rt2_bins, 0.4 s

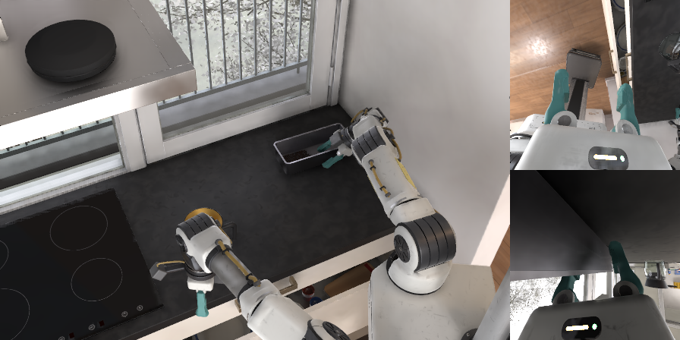R 264 -694 41, 67 6 -74, -32 93 -21, 40. L 503 -36 287, 0 0 -100, 0 -100 0, 72. Camera 318 616 1355, 8 -68 -73, -99 -11 -1

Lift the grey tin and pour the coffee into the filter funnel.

0 128 128 128 128 128 128 255 128 128 128 128 128 128 0
